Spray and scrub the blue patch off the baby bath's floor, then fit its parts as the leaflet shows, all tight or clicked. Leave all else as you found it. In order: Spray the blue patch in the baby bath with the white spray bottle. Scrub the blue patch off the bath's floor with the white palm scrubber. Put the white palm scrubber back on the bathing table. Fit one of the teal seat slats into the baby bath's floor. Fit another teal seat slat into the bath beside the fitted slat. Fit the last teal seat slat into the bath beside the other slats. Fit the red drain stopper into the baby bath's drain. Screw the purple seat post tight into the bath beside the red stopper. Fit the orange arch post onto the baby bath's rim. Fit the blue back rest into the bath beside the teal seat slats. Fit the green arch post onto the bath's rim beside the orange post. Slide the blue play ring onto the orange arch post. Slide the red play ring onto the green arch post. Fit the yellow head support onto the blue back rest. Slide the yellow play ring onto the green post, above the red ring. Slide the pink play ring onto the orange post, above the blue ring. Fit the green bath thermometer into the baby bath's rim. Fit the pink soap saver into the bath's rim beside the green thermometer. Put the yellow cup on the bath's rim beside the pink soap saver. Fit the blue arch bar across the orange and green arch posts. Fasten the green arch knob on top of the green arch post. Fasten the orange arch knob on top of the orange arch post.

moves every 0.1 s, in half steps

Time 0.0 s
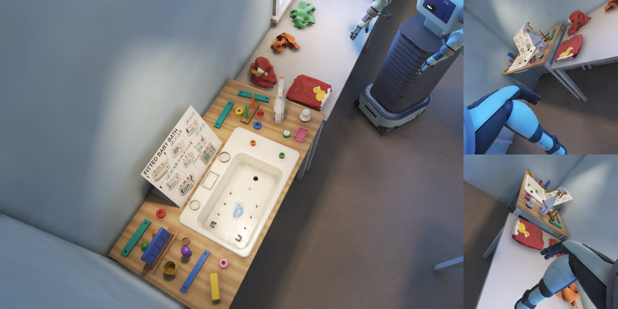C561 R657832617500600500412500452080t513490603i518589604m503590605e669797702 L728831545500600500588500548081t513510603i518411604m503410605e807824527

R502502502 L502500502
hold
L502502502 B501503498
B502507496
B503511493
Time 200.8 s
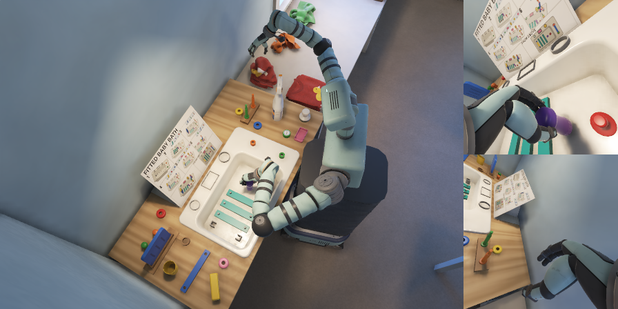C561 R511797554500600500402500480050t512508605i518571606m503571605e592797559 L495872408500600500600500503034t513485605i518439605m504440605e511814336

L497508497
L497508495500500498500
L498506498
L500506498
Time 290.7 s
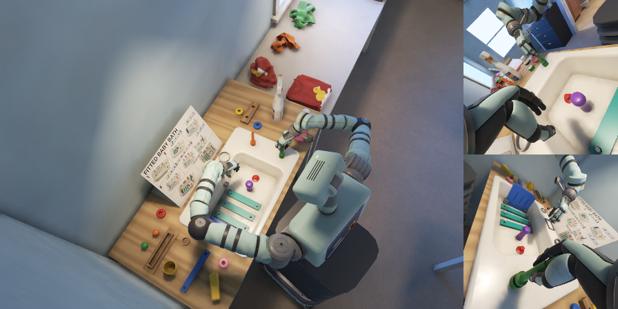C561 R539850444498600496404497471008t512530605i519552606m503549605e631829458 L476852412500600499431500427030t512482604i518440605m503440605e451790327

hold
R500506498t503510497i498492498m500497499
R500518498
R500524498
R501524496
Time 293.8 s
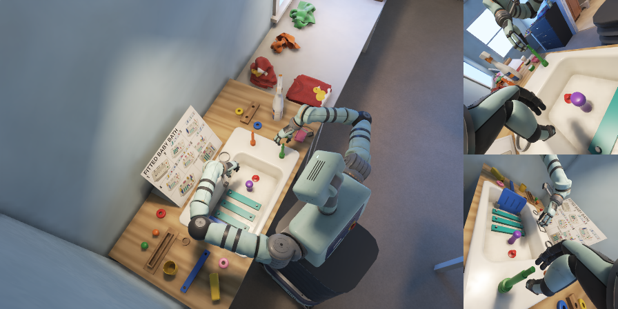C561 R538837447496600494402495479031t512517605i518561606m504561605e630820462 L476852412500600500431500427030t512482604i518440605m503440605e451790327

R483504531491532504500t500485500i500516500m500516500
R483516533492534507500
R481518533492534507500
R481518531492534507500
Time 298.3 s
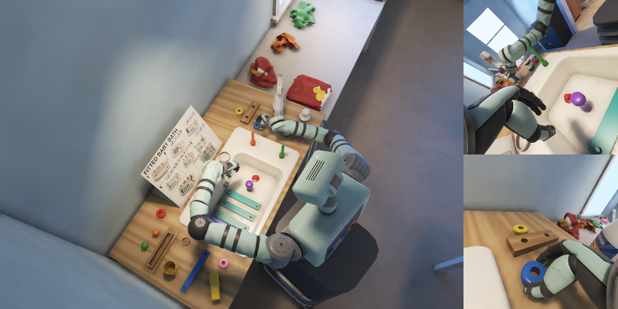C561 R509870494453588498496500600039t513512605i518565606m504563605e602848453 L476852412500600500431500427030t512482604i518440605m503440605e451790327

Rt501515498i500492499m500496499
Ri500492499
R500496498t501514498i500490499m500494499
R501472496500498500500
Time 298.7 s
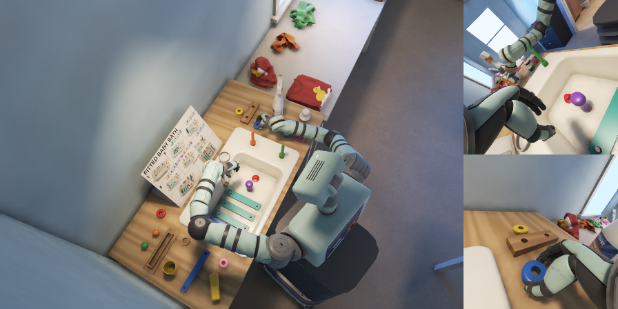C561 R509870494453588498496500600037t513515604i518565605m504563605e602848453 L476852412500600500431500427030t512482604i518440605m503440605e451790327

R499444494500494500500
R496422489500482500500
R495404487500470500500
R494398482500466500500
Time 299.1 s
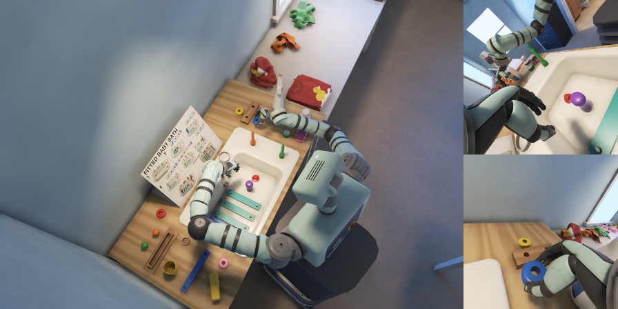C561 R508856492453588494486500599037t513514604i518565606m504563605e602841457 L476852412500600500431500427030t512482604i518440605m503440605e451790327

R494396482500466500500e491440531
R492396482500466502500
R490400479498464502500
R483418466498464500500
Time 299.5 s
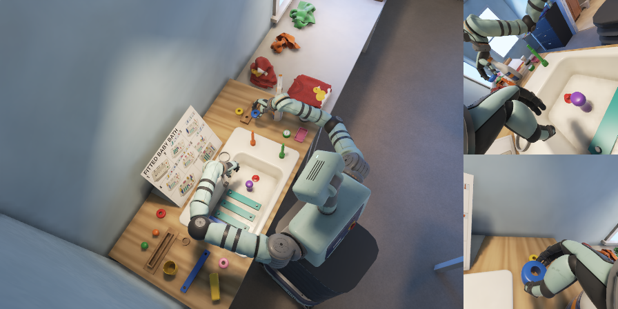C561 R506830487457588480457500590037t513514604i518564606m504563605e600829463 L476852412500600500431500427030t512482604i518440605m503440605e451790327

R476442448500464500500
R471488434500464500500
R468528430500466500500
R472544441500472502500
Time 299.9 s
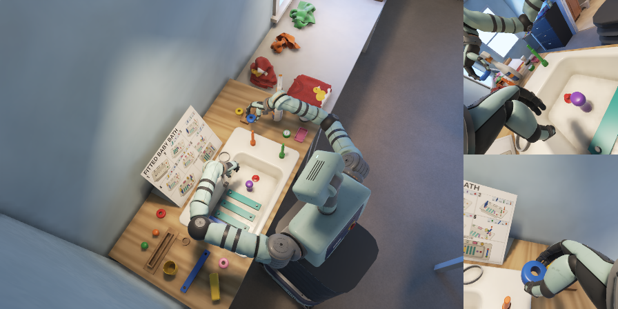C561 R499826474465588469434500576037t513514604i518564606m504563605e594827463 L476852412500600500431500427030t512482604i518440605m503440605e451790327

R482544459500480502500
R492526480500490500500
hold
hold
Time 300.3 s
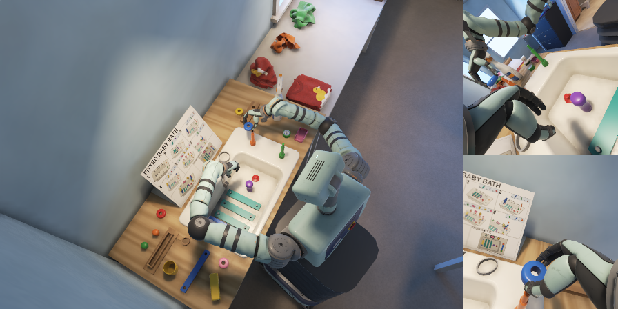C561 R497832469467588466428500569037t513514604i518564606m504563605e593831461 L476852412500600500431500427030t512482604i518440605m503440605e451790327

R502502498
hold
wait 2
R512504490
R520506482502498500500
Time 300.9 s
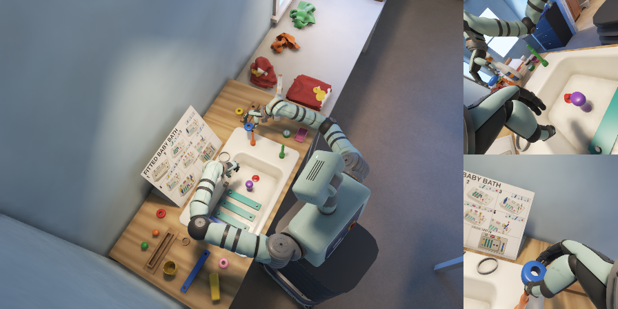C561 R498832468467588466428500569037t513514604i518564606m504563605e594831461 L476852412500600500431500427030t512482604i518440605m503440605e451790327

R523508480e515512497
R520510482502500500500
R513518488
R505528495
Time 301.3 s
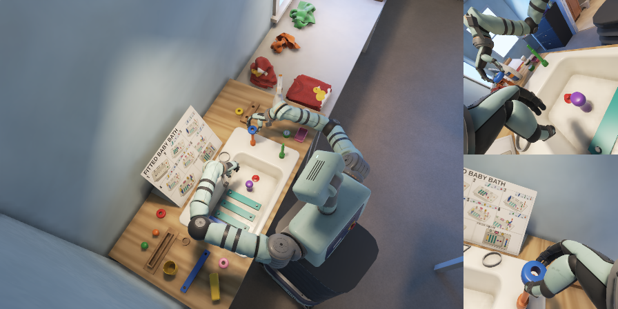C561 R501835465467589467427498569037t513514604i518564606m504563605e598834461 L476852412500600500431500427030t512482604i518440605m503440605e451790327

R500530498
R500526498
R500514498
hold
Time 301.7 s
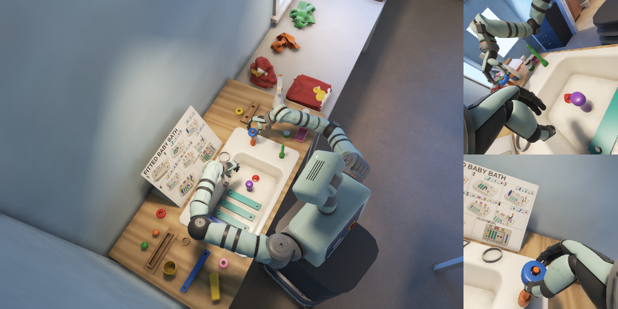C561 R501840465467589467427499569037t513514604i518564606m504563605e599837459 L476852412500600499431500427030t512482604i518440605m503440605e451790327

hold
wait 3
R502500498502500502500
R502502498
R502508498
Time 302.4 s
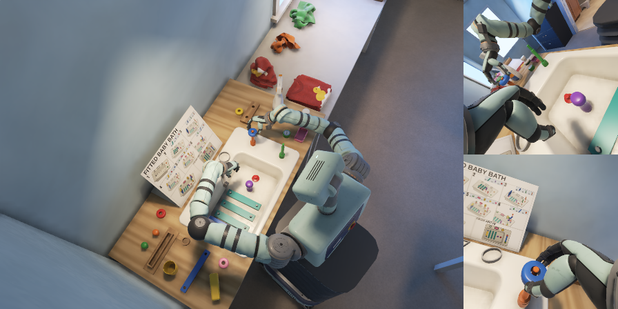C561 R501840465466589468427497569037t513514604i518564606m504563605e599838459 L476852412500600500431500427030t512482604i518440605m503440605e451790327

R502510498
R500508498
R500508498
R500510498
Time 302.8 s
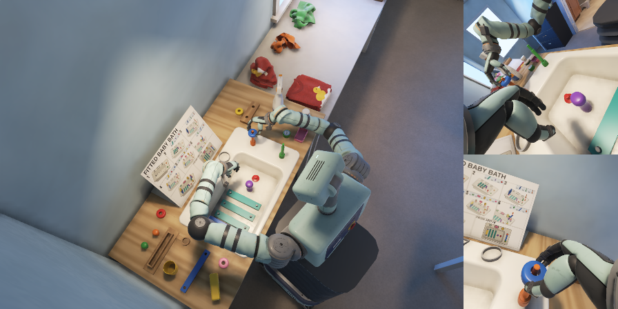C561 R501842465466589468427497569037t513514604i518564606m504563605e600839459 L476852412500600500431500427030t512482604i518440605m503440605e451790327

R500510498
R502510498
hold
hold
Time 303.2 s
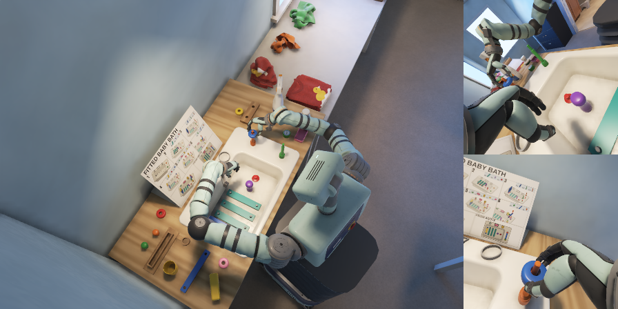C561 R502844465466588468427497569037t513514604i518564606m504563605e600840458 L476852412500600500431500427030t512482604i518440605m503440605e451790327

R500502498
hold
hold
R500522498 L491492494500490498500t501506500i500494500m500493500
R502546498 L480484488498480498500t501511500i500488500m500488500
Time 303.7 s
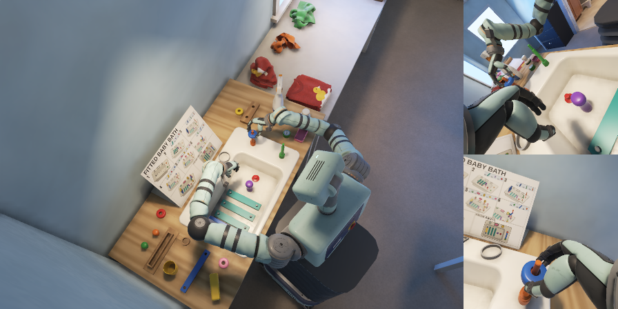C561 R501844465466588468427497569037t513514604i518564606m504563605e601841457 L475851412500600500432500426030t512482604i518440605m503440605e451790326

R503556497 L473478484499474496500t500514500i500486500m500485500
R500558498 L467472481499470494500t500511500
R500550498e500530480 L465472480499466494500
R502540498t501511499i499493499m500496499 L463472480499464496500
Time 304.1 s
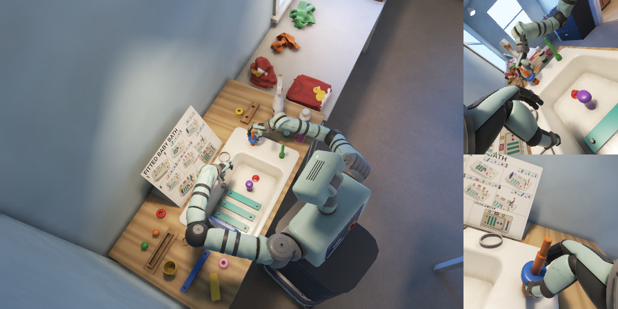C561 R501858465466588468427498568037t513514604i518564606m504563605e602848453 L468845408505600499453502412059t513496604i518425605m503425605e450785318

R502522498t500504500i500498500m500498500 L463470480497466495500
Rt500499500i500501500m500501500 L463470482497466493500
R500500498t500499500i500502500m500502500 L463472480497466493500e507468475
Rt500498500i500502500m500502500 L465470480499466496500
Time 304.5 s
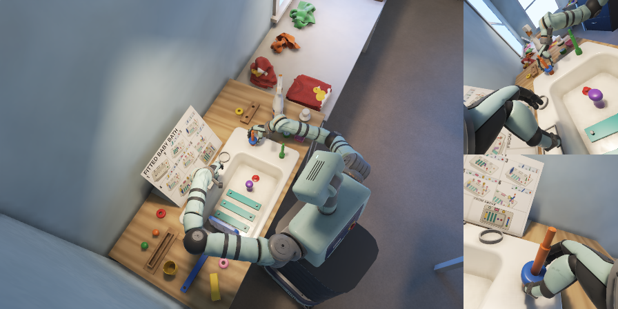C561 R501860465466588468427497569039t513513605i518566606m503564606e603849452 L460839405509600499475502403060t513497604i518425605m503424605e451778311

Rt500498500i500502500m500503500 L465472480499466496500
Rt500495500i500505500m500506500 L463476480499466494500
Rt500493500i500507500m500509500 L461478479499466494500
R504496501 L462480478499466496500
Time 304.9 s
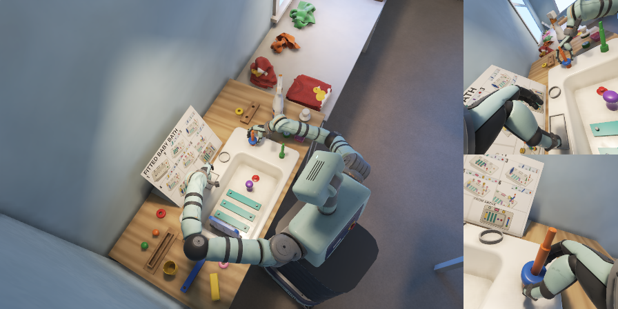C561 R501860465466588468427497569049t512508605i518571606m503570606e602849452 L451832400515599502505501400061t513497604i518425605m503424605e452773305

R512476509 L460486477501466496500
R523450515502498500500 L460490477501466496500
R535428518507494495500 L460492477501464496500
R545416518512488492500 L458496477503464497500
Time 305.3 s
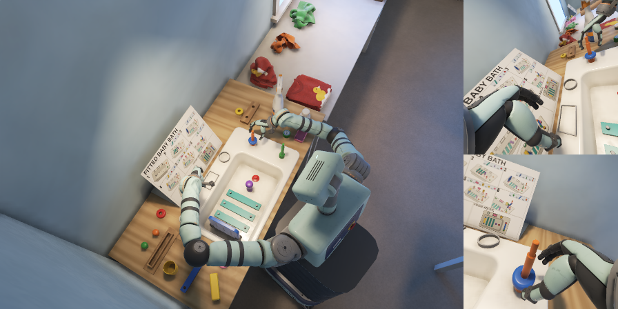C561 R506850468468590470426497567056t512505605i518574606m503574606e605843457 L441829396517598507532501405061t513497604i518425605m503424605e454770300

R552412517515484489500 L456500474503466497500e507486485
R554410516517480487500 L456502474503466495500
R556408514519478488500 L456500474503466495500
R556410514519480486500e517426524 L456502474503466497500
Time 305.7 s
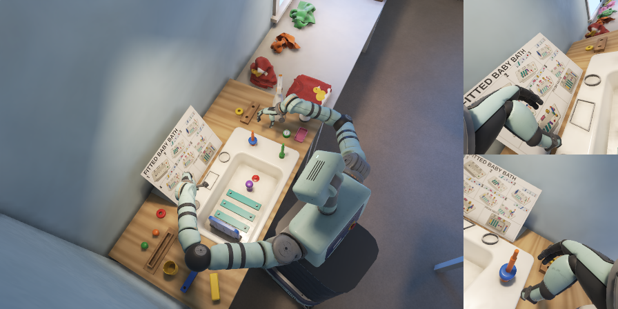C561 R518830472480595478417495555056t512505605i518574606m503574606e612826464 L431829390519597514556502417061t513497604i518425605m503424605e455768296

R556410514519480486500 L456502476503466497500
R556410514519480488500 L456502476503466497500
R554412514517480487500 L458502475505464497500
R554414514517480487500 L460504475505464497500
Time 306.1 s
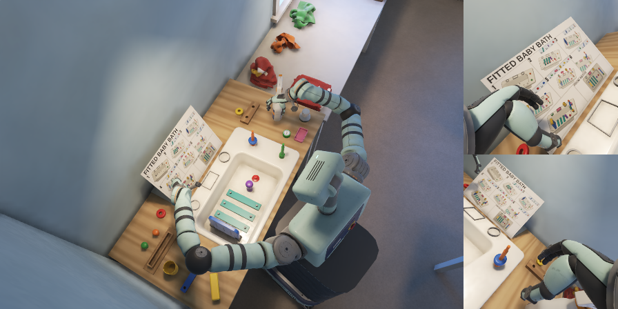C561 R531810476492599490409497541056t512505605i518574606m503574606e616809467 L421829386517596522576501435061t513497604i518425605m503424605e456767294

R548424512517484487500e503442503 L460510477503466497500
R539440508514486491500 L462514478505466497500e497504505
R522468505507492495500 L463518480504466499500e496510501
L465524480504466499500e493514503
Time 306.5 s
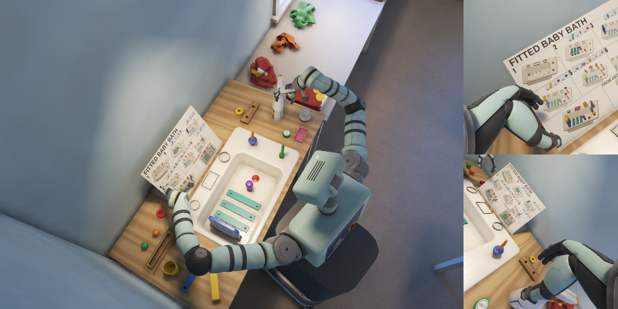C561 R539797478499600500405499532056t512505605i518574606m503574606e618800467 L413831382514595528589501454061t513497604i518425605m503424605e456768293

R502500498 L467530481506464499500e491518504
L469532481506464499500
L472534480506466501500
L473536482506466501500
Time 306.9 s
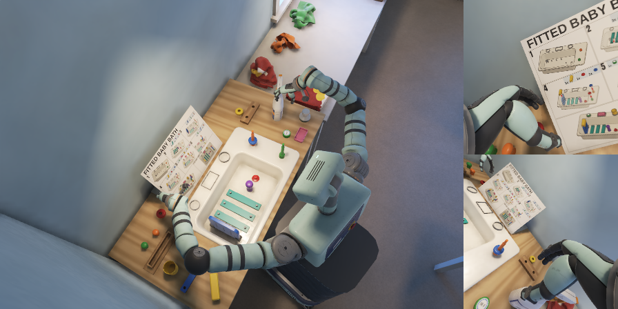C561 R539796478500600500405500532056t512505605i518574606m503574606e618800467 L404839377505593536599502483061t513497604i518425605m503424605e454771294

L473538482506464501500
L471540482506464501500
L471538484506466501500
L473536484506466501500
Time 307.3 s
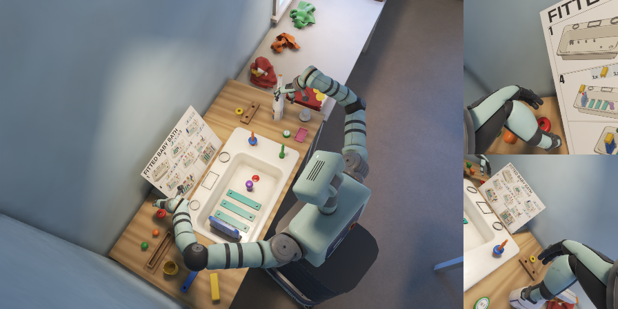C561 R539796478500600500405500532056t512505605i518574606m503574606e618800467 L396847374494592540599502510061t513497604i518425605m503424605e452775298

L475538484506464501500
L473538482506464501500
L473538482506466499500e488532526
L473536484506466499500
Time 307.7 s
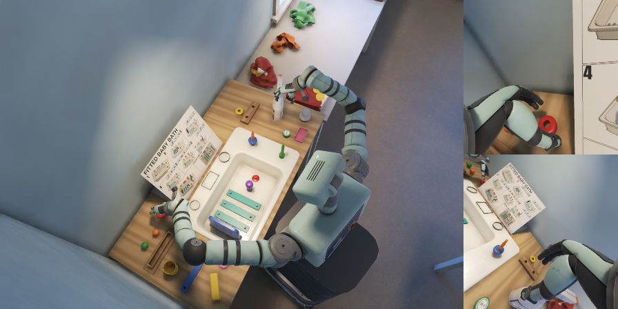C561 R539796478500600500405500532056t512505605i518574606m503574606e618800467 L391854371484590541594501533061t513497604i518425605m503424605e450781303

L477532485506470501500
L482526488505476503500
R502502498 L491516492502486500500
L498504498500496500500
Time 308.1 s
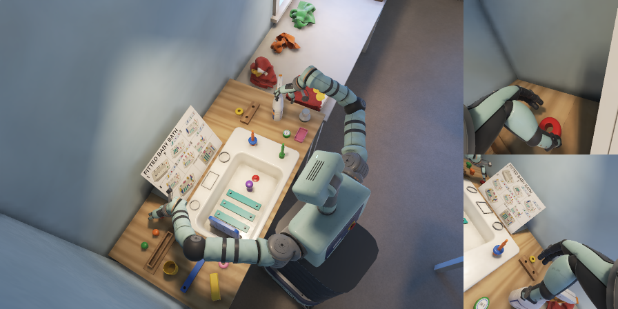C561 R539796478500600500405500532056t512505605i518574606m503574606e618800467 L385861368476588540585500552061t513497604i518425605m503424605e449785308

hold
hold
hold
L500522498
L500544498t500496500i500504500m500503500
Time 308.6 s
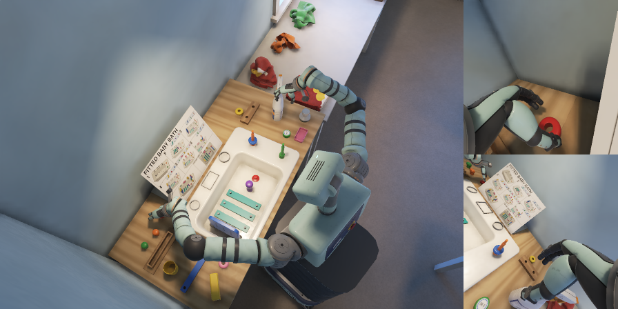C561 R539796478500600500405500532056t512505605i518574606m503574606e618800467 L385862368475588540585500553061t513497604i518425605m503424605e449786308

L502546498t500494500i500507500m500505500
L502538498
L502522498t500495500i500506500m500505500
L502508498t500495500i500505500m500505500
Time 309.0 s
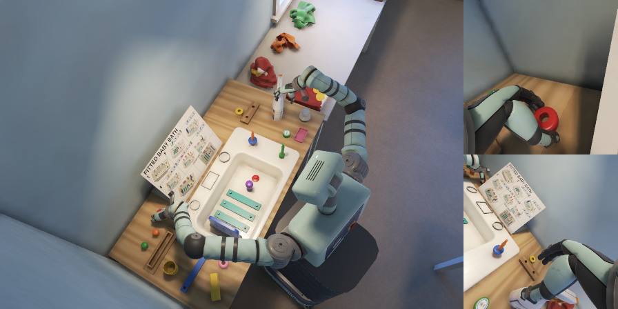C561 R539797478500600500405500532056t512505605i518574606m503574606e618800467 L385870368475588540585500552049t513492604i518432605m503429605e448791310

Lt500495500i500505500
Lt500495500i500505500m500505500
Lt500496500i500505500m500504500
Lt500501500i500499500m500504500
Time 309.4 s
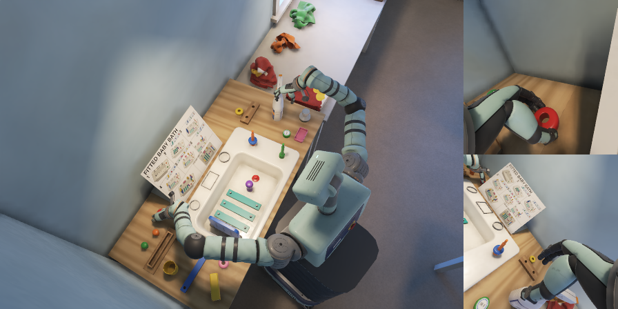C561 R539796478500600500405500532056t512505605i518574606m503574606e618800467 L385871368475588540585500552040t513488604i518436605m503435605e448791310

Lm500504500
Lm500504501
Lm500504500
Lt500497500i500501500m500499500
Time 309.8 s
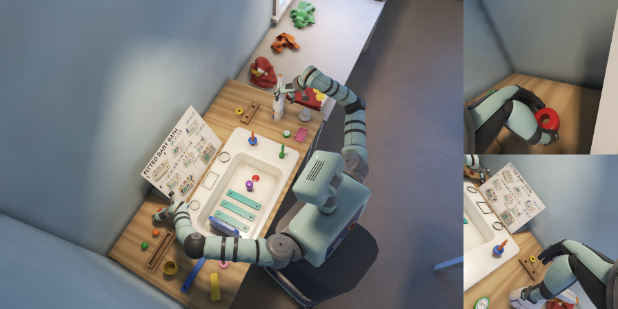C561 R539796478500600500405500532056t512505605i518574606m503574606e618800467 L385871368475588540585500552041t513490604i518435605m503438605e448791310

Lt500491499i500504499m500500499
Lt501486498i500507499m500502499
L502496498i500507499m500504499
L504472501500502500500t501488498i500508499m500506499
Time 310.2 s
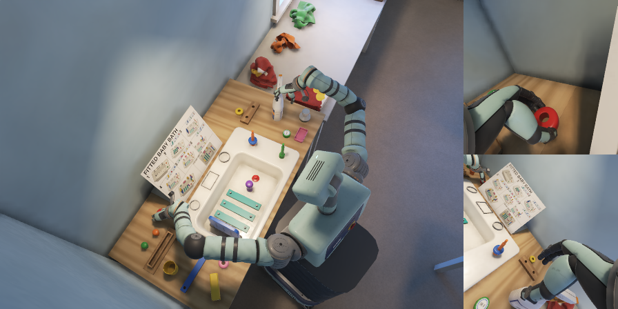C561 R539797478500600500405500532056t512505605i518574606m503574606e618800467 L385869368476588540585500552037t513486604i518436605m503437605e448791310

L508444502500506500500i500509499
L517420506500512500500m500506499e507452475
L524406511500518500500t500487498e513444470
L528400514500522500500e515446466
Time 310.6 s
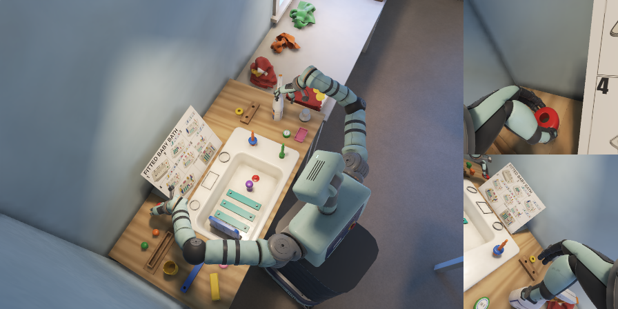C561 R539796478500600500405500532056t512505605i518574606m503574606e619799467 L389850371480588542590500543037t513486604i518437605m503438605e450781304

L532402515500524500500
L537408518500526500500
L544410524500526500500
L561426531500528500500
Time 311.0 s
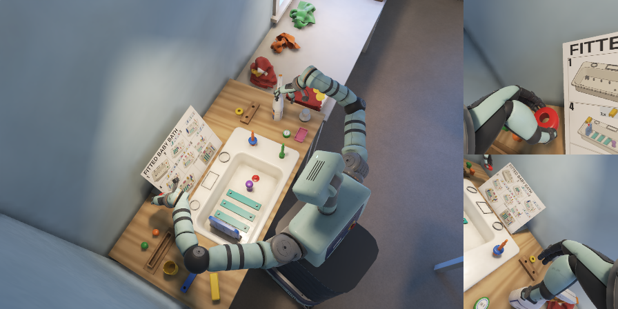C561 R539796478500600500405500532056t512505605i518574606m503574606e618800467 L398830376488588545597501524037t512486604i518437605m503438605e454772295

L574442538500528500500
L585460545500528498500
L590478548500528498500e506482509
L592492548500526498500e506478520
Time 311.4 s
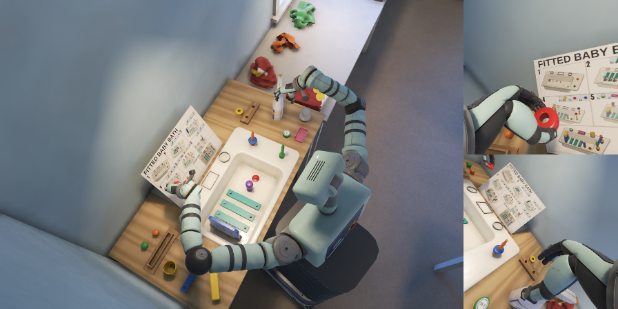C561 R539797478500600500405500532056t512505605i518574606m503574606e618800467 L417822386498588547600500503037t512486604i518437605m503438605e456768294

L592500548500524500500e502484527
L592502548500522500500
L594502549500524498500
L594502549500524498500
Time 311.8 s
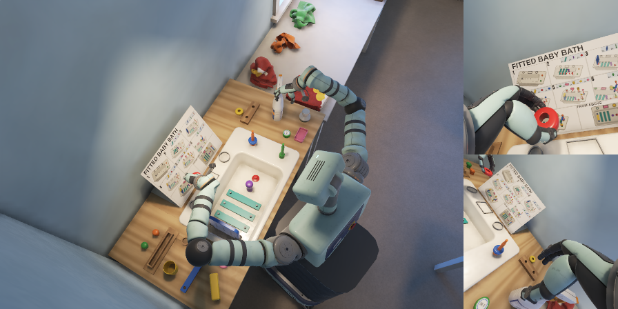C561 R539797478500600500405500532056t512505605i518574606m503574606e618800467 L438822397507588546599500485037t512486604i518437605m503438605e456765300

L594502549500524500500
L593502551500524500500t502487498i499508499m501506498e506484550
L592500548500524498500e510484557
L592502548500524498500
